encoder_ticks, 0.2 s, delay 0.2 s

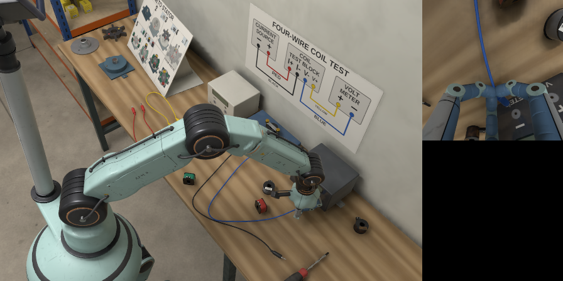R joints 28 46 77 10 44 -59, 536 -289 33, 11 0 -99, 90 42 10, 0, tips 0 -2 132, 8 7 133, -10 4 131. Torso joints 265. Base. Camera -86 -629 1173, 38 51 -77, 80 -60 0
2371,2574,2927,2158,2548,1372,0,0,-2,132,8,7,133,-10,4,131,265,0,0,2048

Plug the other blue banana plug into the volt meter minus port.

2375,2562,2955,2194,2503,1335,0,0,2,129,4,2,129,-5,3,129,265,0,0,2048
